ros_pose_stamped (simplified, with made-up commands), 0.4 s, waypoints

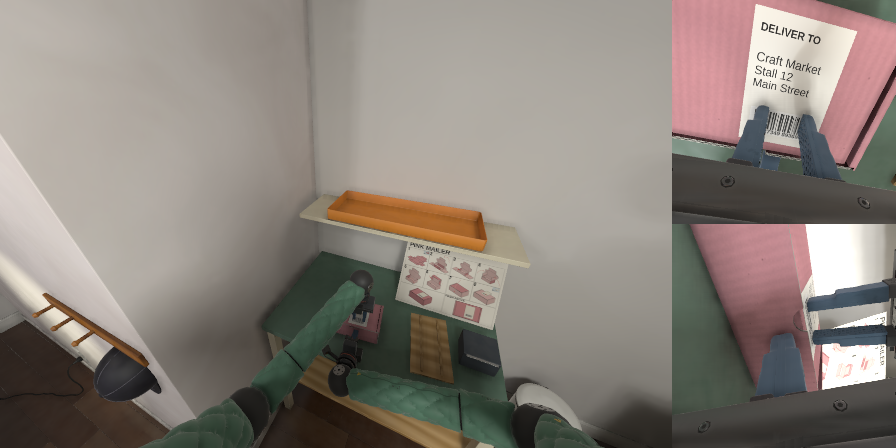R 744 -29 54, 95 -22 -21, 20 -4 98, 0. L 799 -43 85, 4 -1 -100, -23 -97 0, 30. Base. Camera 154 5 910, 86 6 -51, 7 -100 0
right_pose: {position: {x: 0.7442, y: -0.0286, z: 0.0535}, orientation: {x: 0.609, y: 0.484, z: 0.389, w: 0.494}}
right_gripper: {position: 0.0000}
left_pose: {position: {x: 0.7991, y: -0.0428, z: 0.0853}, orientation: {x: 0.993, y: -0.116, z: 0.021, w: 0.002}}
left_gripper: {position: 0.0300}
base: {forward: 0.0000, left: 0.0000, turn_left: 0.000}

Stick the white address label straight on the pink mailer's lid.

right_pose: {position: {x: 0.7448, y: -0.0289, z: 0.0527}, orientation: {x: 0.609, y: 0.483, z: 0.392, w: 0.491}}
right_gripper: {position: 0.0002}
left_pose: {position: {x: 0.7816, y: -0.0381, z: 0.0829}, orientation: {x: 0.993, y: -0.116, z: 0.017, w: 0.002}}
base: {forward: -0.0002, left: -0.0001, turn_left: 0.001}
